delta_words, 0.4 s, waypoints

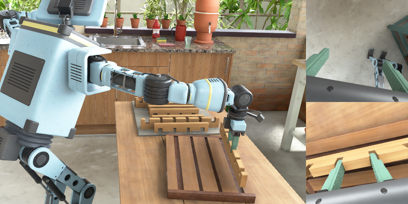R 339 600 1090, -1 100 3, -2 3 -100, 52. L -539 465 1980, 0 100 0, 77 0 -63, 110. Base. Camera 706, 2 37 93, 100 -5 0

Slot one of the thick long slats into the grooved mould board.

R down 4 tipaway 0 close 10 L right 0
